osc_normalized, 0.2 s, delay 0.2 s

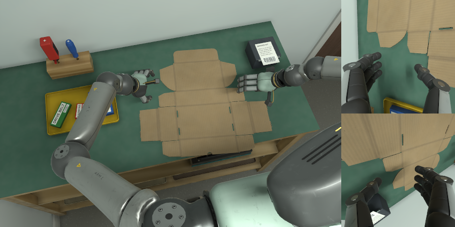R 570 -207 916, 36 40 -84, 12 88 46, 74, tips 0 -47 145, 23 45 147, 0 45 147, -23 45 147. L 669 200 913, 36 -40 -84, -89 10 -43, 75, tips 0 47 145, 23 -45 147, 0 -45 147, -23 -45 147. Base. Camera 48 245 2004, 40 -9 -91, -22 -98 0

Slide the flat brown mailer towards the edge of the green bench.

[0.003, 0.005, -0.112, 0.000, 0.000, 0.000, -0.19, 0.000, 0.000, 0.000, 0.000, 0.000, 0.000, 0.000, 0.000, 0.000, 0.000, 0.000, 0.000, -0.005, 0.000, -0.106, 0.000, 0.000, 0.000, -0.19, 0.000, 0.000, 0.000, 0.000, 0.000, 0.000, 0.000, 0.000, 0.000, 0.000, 0.000, 0.000, 0.000, 0.000, 0.000]
